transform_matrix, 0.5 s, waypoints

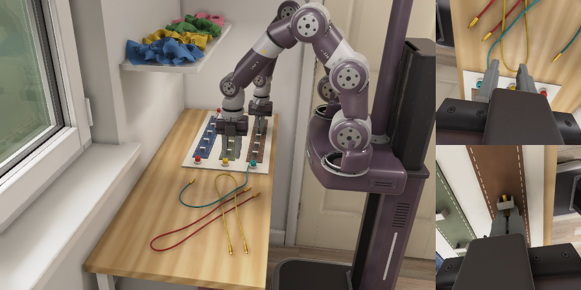R 325 -291 24, 0 0 -100, -100 2 0, 8. L 392 124 130, 0 1 -100, 100 -1 0, 30. Base. Camera 271 1200 713, 13 -88 -46, -99 -15 0
right matrix: -0.019 -1.000 0.004 0.325 -1.000 0.019 -0.001 -0.291 0.001 -0.004 -1.000 0.024; gripper: 0.008
left matrix: 0.008 1.000 -0.002 0.392 1.000 -0.008 0.007 0.124 0.007 -0.002 -1.000 0.130; gripper: 0.030
base: 0.000 0.000 0.000

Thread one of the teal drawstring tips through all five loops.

right matrix: -0.019 -1.000 0.003 0.325 -1.000 0.019 -0.001 -0.289 0.001 -0.003 -1.000 0.024; gripper: 0.023
left matrix: 0.008 1.000 -0.002 0.392 1.000 -0.008 0.008 0.124 0.008 -0.002 -1.000 0.130
